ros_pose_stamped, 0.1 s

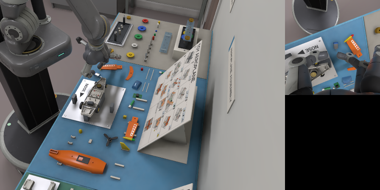R 311 168 61, -20 10 -98, -8 99 11, 24, tips 0 -25 158, 30 125 157, 0 22 161, -30 125 157. Base. Camera 1006 -385 887, -40 53 -75, 75 66 7
pose: {position: {x: 0.3110, y: 0.1676, z: 0.0613}, orientation: {x: 0.044, y: -0.993, z: -0.053, w: 0.097}}
gripper: {position: 0.0239}
thumb: {thumb_x: 0.0000, thumb_y: -0.0248, thumb_z: 0.1582}
index: {index_x: 0.0303, index_y: 0.1247, index_z: 0.1568}
middle: {middle_x: 0.0000, middle_y: 0.0224, middle_z: 0.1606}
ring: {ring_x: -0.0303, ring_y: 0.1248, ring_z: 0.1568}
base: {forward: 0.0000, left: 0.0000, turn_left: 0.000}

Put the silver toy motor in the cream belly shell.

pose: {position: {x: 0.3010, y: 0.1782, z: 0.0476}, orientation: {x: 0.130, y: -0.984, z: -0.068, w: 0.100}}
gripper: {position: 0.0234}
thumb: {thumb_x: 0.0000, thumb_y: -0.0250, thumb_z: 0.1583}
middle: {middle_x: 0.0000, middle_y: 0.0225, middle_z: 0.1605}
ring: {ring_x: -0.0303, ring_y: 0.1244, ring_z: 0.1574}
